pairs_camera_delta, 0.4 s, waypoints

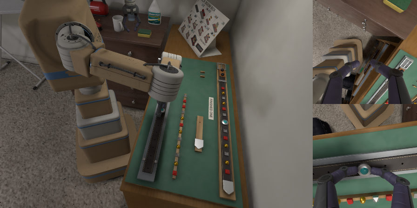R 27 36 928, -4 65 76, 37 -70 62, 26, tips 0 -22 129, 0 20 130. L -151 -458 1098, -5 65 76, 95 -21 24, 25, tips 0 21 146, 0 -20 147. Base. Camera 757, 4 -65 -76

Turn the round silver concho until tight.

R: position x=+1 y=+1 z=+0 rotation rx=-2.2 ry=+32.7 rz=+38.1 grip=-14 thumb thumb_x=+0 thumb_y=+7 thumb_z=-3 index index_x=+0 index_y=-12 index_z=-5 | L: position x=+0 y=+0 z=+1 grip=-1 thumb thumb_x=+0 thumb_y=+0 thumb_z=+0 index index_x=+0 index_y=+0 index_z=+0 | base forward=+0 left=+0 turn_left=+0.0
